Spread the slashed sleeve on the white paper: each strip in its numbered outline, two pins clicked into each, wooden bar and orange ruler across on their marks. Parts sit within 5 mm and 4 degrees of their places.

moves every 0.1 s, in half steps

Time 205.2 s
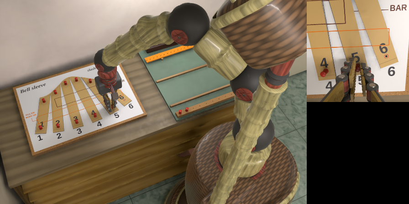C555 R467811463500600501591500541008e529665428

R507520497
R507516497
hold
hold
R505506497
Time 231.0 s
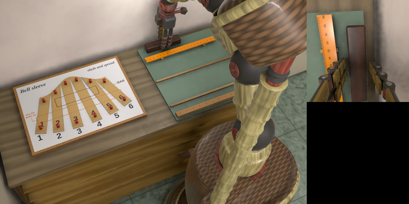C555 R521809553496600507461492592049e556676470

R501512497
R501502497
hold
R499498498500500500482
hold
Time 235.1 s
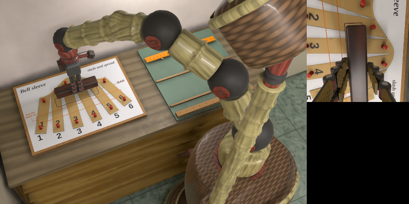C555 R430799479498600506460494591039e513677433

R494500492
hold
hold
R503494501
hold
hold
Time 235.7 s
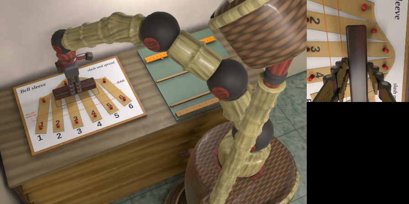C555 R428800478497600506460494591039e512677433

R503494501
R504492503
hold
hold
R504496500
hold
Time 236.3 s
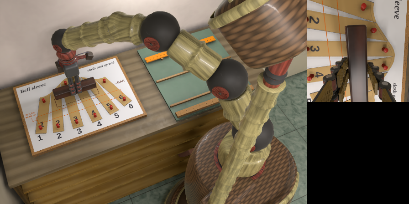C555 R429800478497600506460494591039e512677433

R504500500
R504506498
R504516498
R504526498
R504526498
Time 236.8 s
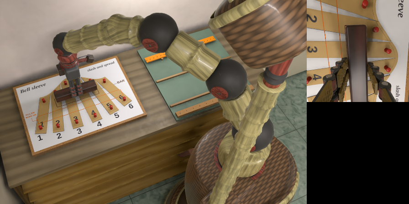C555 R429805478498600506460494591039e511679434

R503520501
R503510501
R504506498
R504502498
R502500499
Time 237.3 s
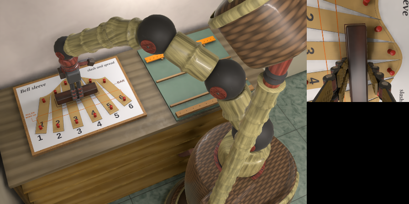C555 R429809478497600506460494591039e510681434

hold
hold
R503498501500498500510
R503498501500498500508
R503498501500500500500
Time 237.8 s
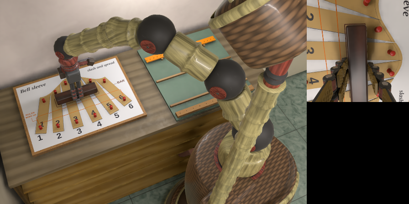C555 R429809478497600505459494591041e510682434

hold
R504496498
hold
R502494499
R502484499
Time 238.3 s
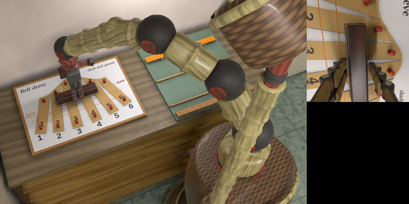C555 R429809478498600506460494591047e510681434

R504470500
R512452506
R527440516500500500489
R553442532
R580452546497500499500
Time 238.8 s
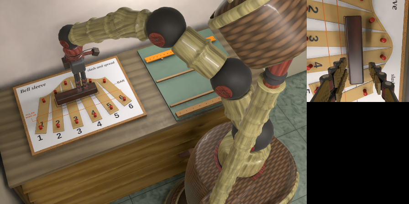C555 R437797482497600506459494591045e516674434

R595468557
R599480559
R601488559499500498500
R600492561
R602496560499500498500
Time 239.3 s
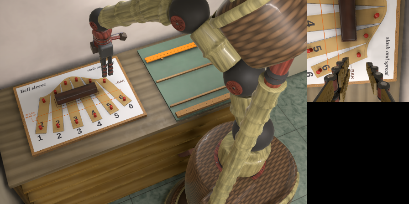C555 R462793498497600504459495591036e531666439

R602498560
R602496560499500498500
R602496560
R602496560499500498500
R602498560
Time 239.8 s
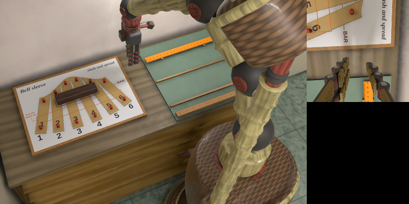C555 R486793512498600503459497591036e543663446

R602498560499500498500
R602496560
R600496561498498496500
R601500559
R599504559
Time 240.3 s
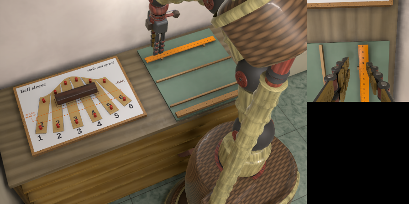C555 R514794529499600500458499591036e554662453

R599506559
R599510559
R595518557499500498500
R580524548
R564524538
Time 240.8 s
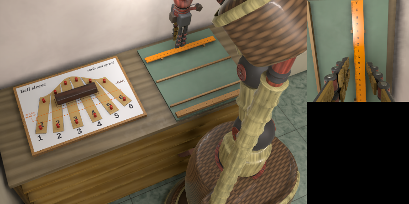C555 R538799544499600499458500591036e564666463

R544520523501500497500
R527514514
R512506506
R503500501
hold
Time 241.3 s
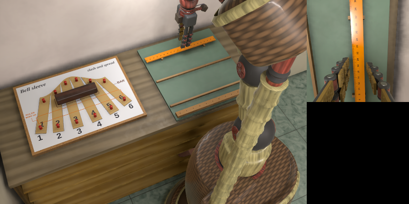C555 R543802547500600500458500591036e566669466

hold
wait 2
R498496496
R497496495
hold
hold
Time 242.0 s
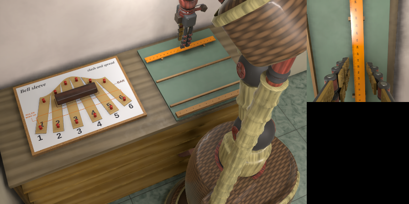C555 R542802546500600500458500591036e566669466

hold
R497516499
R497532499
R496538497
R499528498
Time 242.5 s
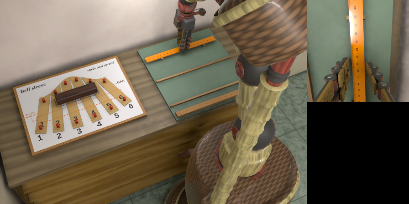C555 R542808547500600499458501591036e565672468

R501520497
R501516497
R499510498
R499504498
hold
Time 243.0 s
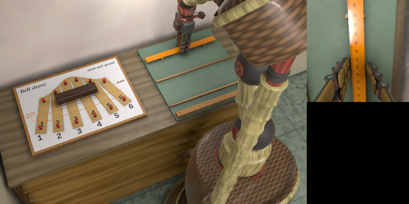C555 R542812547500600500458500591036e565674470

R501498497500500500492
hold
hold
hold
hold
hold
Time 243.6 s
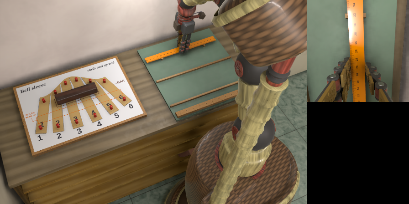C555 R542812547500600499458500591030e565674470

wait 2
R499486498
R499474498
R498458496502504499500
R498446492500508500500
R487434477500526500500
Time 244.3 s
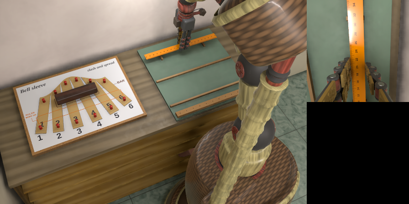C555 R542805546500600500461500592030e565670467

R474434459500544500500
R461446441500556500500
R455462428500558500500
R452478421498558501500
R449486420498558501500
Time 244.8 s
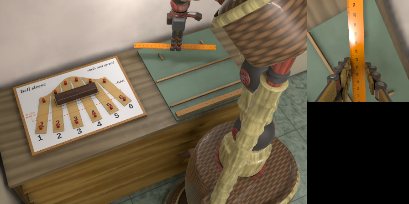C555 R532794531500600501506499600030e563660454

R447494421498558501500
R444496425498558501500
R441498426498558501500
R436496431498558501500
R433496434498558501500
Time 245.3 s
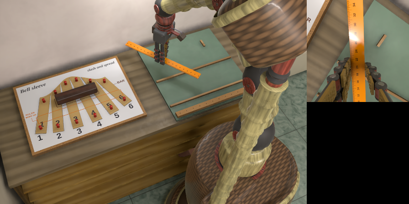C555 R517793512501600500556499583030e558656443

R432496439499558503500
R429498443499560503500
R425498445499560503500
R422496448498558501500
R421496451498558501500
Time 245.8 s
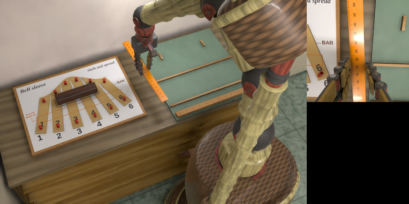C555 R497793497501600501590499543030e550656437

R421496455499558503500
R420498458499558503500
R419496459499558503500
R417496460499558503500
R417498460499558503500
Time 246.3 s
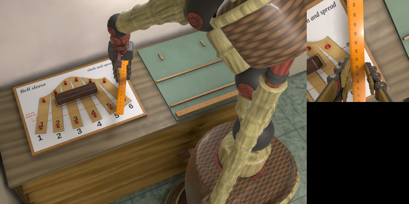C555 R476793486501600501600499492030e540659434

R419500461498560501500
R421500460498560501500
R419502459499558503500
R420506458501558502500
R422512457501558502500
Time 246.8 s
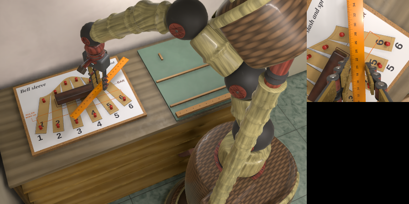C555 R454795476501600500582499443030e527665431

R425518458499558503500
R430522460499554503500
R442526466499548503500
R456526472499540503500
R473520480501528502500
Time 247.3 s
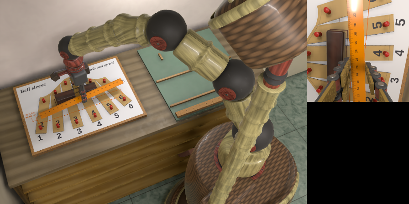C555 R437802466501600500548499412030e516673429

R485512487501518502500
R495504494
hold
hold
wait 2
R504496500
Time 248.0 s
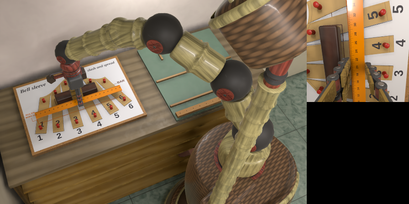C555 R434804465500600500541500409030e514675429

R505496502
hold
hold
hold
R501504502
R501512502
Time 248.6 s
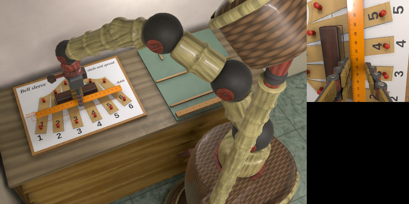C555 R435804465500600500541500409030e514675429

R502524499
R502528499
R502526499
R503516501
R502510499
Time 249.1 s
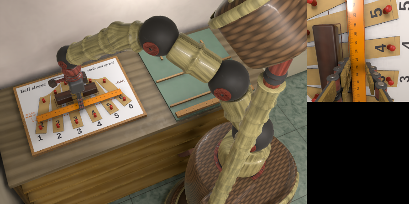C555 R434811465500600500541500409030e511679430

R502506499
R502502499
hold
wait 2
R503496501500500500503
hold
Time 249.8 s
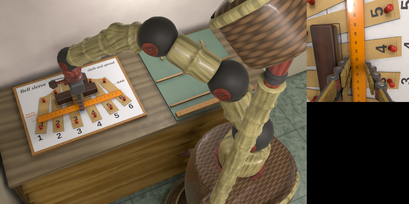C555 R435813465500600500541500409030e511679430

R502492499
R502484499
R502468499
R502450499
R496432495
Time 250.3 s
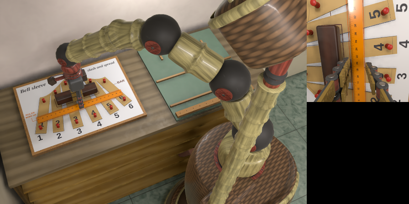C555 R434806465500600500541500409033e513677429

R488416488
R475410481500500500540
R464406475500500500540
R454412469500500500540
R448416465498500501540
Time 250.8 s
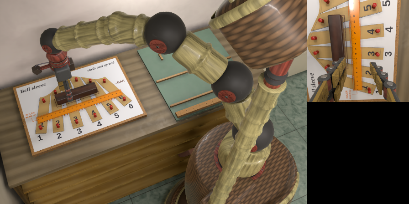C555 R425783459500600501541501409056e515670424

R446422461497500499540
R444428462500500500540
R449438462500500500500
R456448468
R468462475
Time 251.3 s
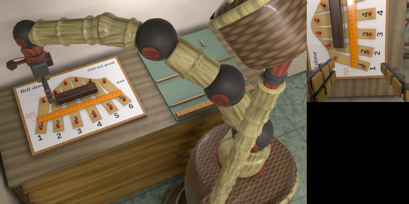C555 R411768450500600500541500409100e510671420

R480474485
R489482492
hold
hold
hold
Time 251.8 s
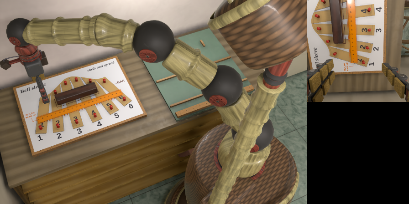C555 R409765448500600500541500409100e508672419

hold
hold
hold
hold
hold
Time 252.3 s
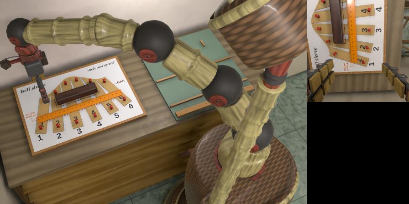C555 R409765448500600500541500409100e508672419

hold
hold
hold
hold
hold
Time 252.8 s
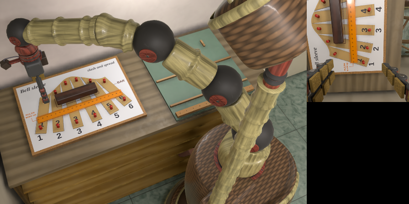C555 R409765448500600500541500409100e508672419

done
